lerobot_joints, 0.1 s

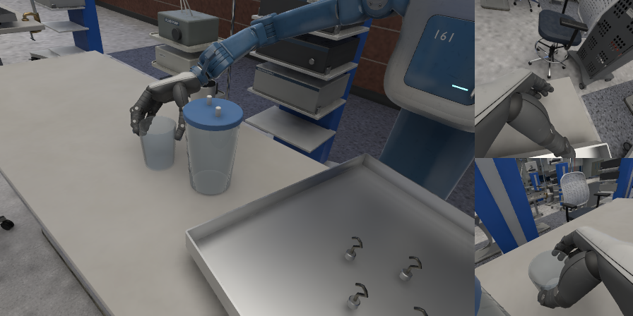R joints -1 67 -10 115 25 -44 105, 730 -478 107, 53 46 -72, 69 -72 5, 92, tips 21 10 177, 30 125 178, 6 123 178, -17 119 173, -39 121 155. L joints 18 49 -11 105 27 -81 129, 792 532 101, 69 -33 -65, -2 -90 43, 136, tips 21 15 175, 30 -148 177, 6 -149 178, -18 -150 173, -40 -147 146. Torso joints 438. Camera 1074 184 547, -58 -57 -58, -74 66 9
{"right_j1.pos": -0.9, "right_j2.pos": 67.1, "right_j3.pos": -10.3, "right_j4.pos": 115.4, "right_j5.pos": 25.4, "right_j6.pos": -44.3, "right_j7.pos": 104.7, "right_grip.pos": 68, "right_thumb_x.pos": 21.2, "right_thumb_y.pos": 10.3, "right_thumb_z.pos": 176.9, "right_index_x.pos": 29.6, "right_index_y.pos": 125.2, "right_index_z.pos": 178.1, "right_middle_x.pos": 5.9, "right_middle_y.pos": 123.0, "right_middle_z.pos": 178.0, "right_ring_x.pos": -17.3, "right_ring_y.pos": 118.9, "right_ring_z.pos": 172.7, "right_little_x.pos": -38.9, "right_little_y.pos": 121.5, "right_little_z.pos": 155.5, "left_j1.pos": 18.2, "left_j2.pos": 49.2, "left_j3.pos": -10.8, "left_j4.pos": 104.9, "left_j5.pos": 26.6, "left_j6.pos": -80.5, "left_j7.pos": 129.3, "left_grip.pos": 100, "left_thumb_x.pos": 21.3, "left_thumb_y.pos": 15.4, "left_thumb_z.pos": 175.3, "left_index_x.pos": 29.9, "left_index_y.pos": -148.4, "left_index_z.pos": 177.0, "left_middle_x.pos": 5.6, "left_middle_y.pos": -149.0, "left_middle_z.pos": 177.9, "left_ring_x.pos": -17.8, "left_ring_y.pos": -149.9, "left_ring_z.pos": 172.6, "left_little_x.pos": -39.9, "left_little_y.pos": -147.0, "left_little_z.pos": 145.9, "t1.pos": 437.9}

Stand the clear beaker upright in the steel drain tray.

{"right_j1.pos": 1.9, "right_j2.pos": 66.6, "right_j3.pos": -11.6, "right_j4.pos": 115.3, "right_j5.pos": 26.4, "right_j6.pos": -45.9, "right_j7.pos": 103.6, "right_grip.pos": 57, "right_thumb_x.pos": 21.4, "right_thumb_y.pos": 24.6, "right_thumb_z.pos": 176.6, "right_index_x.pos": 29.5, "right_index_y.pos": 115.6, "right_index_z.pos": 178.2, "right_middle_x.pos": 5.7, "right_middle_y.pos": 117.9, "right_middle_z.pos": 176.9, "right_ring_x.pos": -17.4, "right_ring_y.pos": 119.0, "right_ring_z.pos": 172.7, "right_little_x.pos": -39.2, "right_little_y.pos": 122.1, "right_little_z.pos": 155.0, "left_j1.pos": 18.2, "left_j2.pos": 49.2, "left_j3.pos": -10.8, "left_j4.pos": 104.8, "left_j5.pos": 26.6, "left_j6.pos": -80.5, "left_j7.pos": 129.3, "left_grip.pos": 100, "left_thumb_x.pos": 21.3, "left_thumb_y.pos": 15.4, "left_thumb_z.pos": 175.3, "left_index_x.pos": 29.9, "left_index_y.pos": -148.4, "left_index_z.pos": 177.0, "left_middle_x.pos": 5.6, "left_middle_y.pos": -149.0, "left_middle_z.pos": 177.9, "left_ring_x.pos": -17.8, "left_ring_y.pos": -149.9, "left_ring_z.pos": 172.6, "left_little_x.pos": -39.9, "left_little_y.pos": -147.0, "left_little_z.pos": 145.9, "t1.pos": 437.9}
